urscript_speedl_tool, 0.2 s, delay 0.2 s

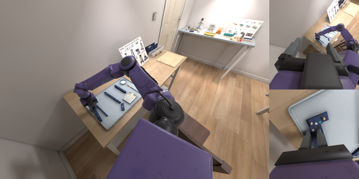R -327 622 371, 0 100 1, 79 0 62, 23. L -323 -139 61, -7 65 75, 97 23 -11, 94. Base. Head -60 48. Camera 650, 0 75 66, 100 0 0

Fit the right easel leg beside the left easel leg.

speedl(in_tool([0.047, 0.168, -0.025, 0.01, 0.01, -0.32]), a=5) # right
rq_move(161) # right
speedl(in_tool([0.000, 0.000, 0.000, 0.00, 0.00, 0.00]), a=5) # left
rq_move(0) # left
set_base([0.000, 0.000, 0.00])
set_head([0.00, 0.00])
